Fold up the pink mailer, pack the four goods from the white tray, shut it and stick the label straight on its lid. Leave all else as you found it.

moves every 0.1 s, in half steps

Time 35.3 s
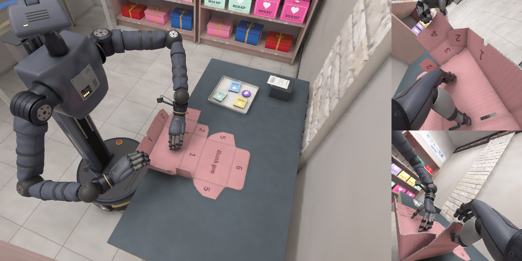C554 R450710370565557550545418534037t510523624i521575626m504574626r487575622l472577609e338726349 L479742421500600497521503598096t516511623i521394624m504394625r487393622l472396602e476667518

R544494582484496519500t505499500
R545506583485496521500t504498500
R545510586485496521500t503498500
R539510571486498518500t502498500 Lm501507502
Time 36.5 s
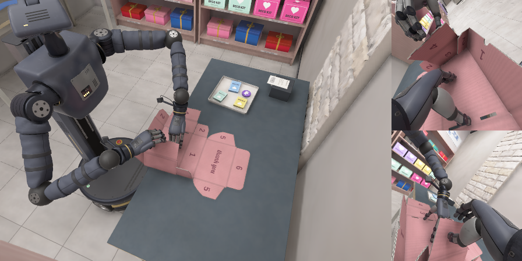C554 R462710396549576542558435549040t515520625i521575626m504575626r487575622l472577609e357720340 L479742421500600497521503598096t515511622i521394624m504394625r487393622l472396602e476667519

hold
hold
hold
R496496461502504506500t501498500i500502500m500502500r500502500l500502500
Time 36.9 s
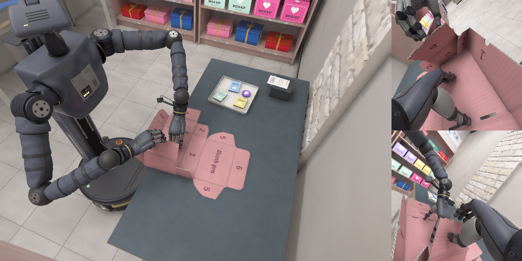C554 R462710396549576542558435549040t515520624i521575626m504575626r487575622l472577609e357720340 L479742421500600497521503598096t515511622i521394624m504394625r487393622l472396602e476667519

R489492419505510511500t501488500i500510500m500510500r500510500l500511500
R486496402508516514500t500476499i500518500m500518500r500517500l500517498 Lm501507501
R486508402509518516500t499474499i500524500m500526499r501518500l500520495
R488520405511520515500t499479498i500521498m499527498r501523499l500515494 Lt500496501
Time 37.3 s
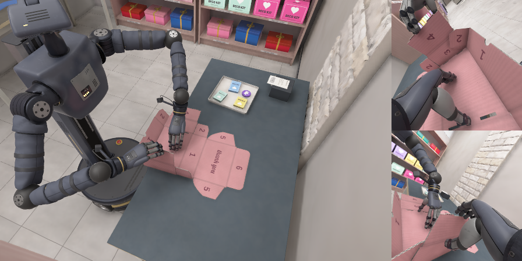C554 R459709379547578541567439541070t516503625i521589626m505589626r488587622l472591608e348714334 L479742421500600497521503598096t515511623i521394624m504394625r487393622l472396602e476667519

R488524408512520516500m499523497r500522497l500511495e459486495 L496514505504498502500
R485506415517514520500m499512498r500518497 L494490502504488502500
R485486425524506522500i500504499m499504499r500514496 L493464497504476502500
R490480435525500521500m500495501r500502500 L494460492504462502500t500501500m500501500
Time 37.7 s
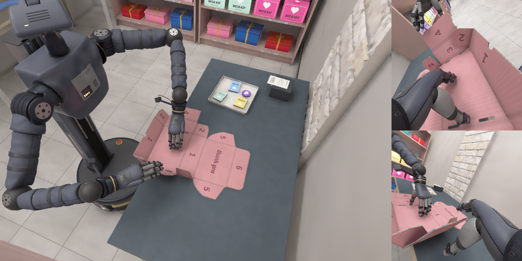C554 R455711358539579547580446524096t515488623i521602625m504615623r488615619l472603603e342710331 L478739421499600499511502599095t515507623i521394624m505400626r487393622l472396602e476662519

R502486444527500520500m500492502r500494502 L490476490502454503500t500504500m499495499
R520498456528500522500r500491503 L488492487500452503500t500504500m499494499
R536508464526500523500m500496501 L491498487500450503500t500503500
R545514470525500521500 L491498487501448504500
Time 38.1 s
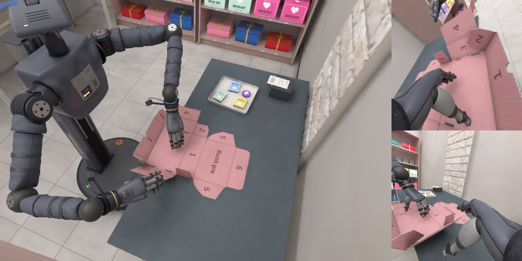C554 R458709348527573563589456514096t515487623i521605625m504607625r488608621l472603603e351708329 L476736418498600499476500597096t515512623i521394624m504394625r487393622l472396602e476658517

R550518477525500521500 L491498487500448503500
R550524481525500521500 L491500487501450502500
R548526485525502521500 L491500487501450502500e504520468
R544530493525502521500 L491500487500448503500e504514465
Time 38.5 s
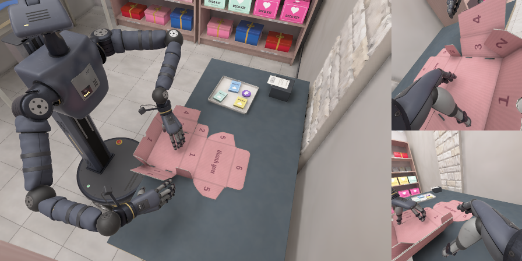C554 R468713345516564575594467508096t515488623i521605625m504607625r488608621l472603603e366709330 L474735416496600499445499584096t515512623i521394624m504394625r487393622l472396602e477663512

R542534500526500523500 L491500487500450503500
R540538508526500523500 L489502488500450503500
R538540515525502521500 L492502489501454502500
R534544520525502521500 L493514493501472502500
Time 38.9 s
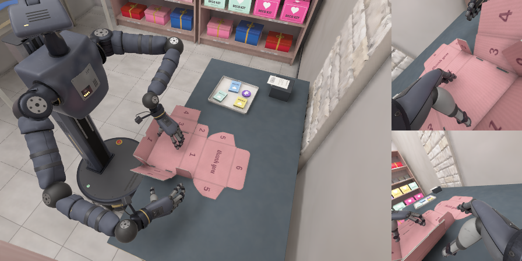C554 R477721346506547588599485502096t515488623i521605625m504607625r488608621l472603603e379709335 L472735413495600497416498554096t515512623i521394624m504394625r487393622l472396602e477668503

R534546523525500521500 L498524497500490500500
R535546524525500521500 L500530503
R530544525524500520500 L500528503
R518526514514502512500 L500518500
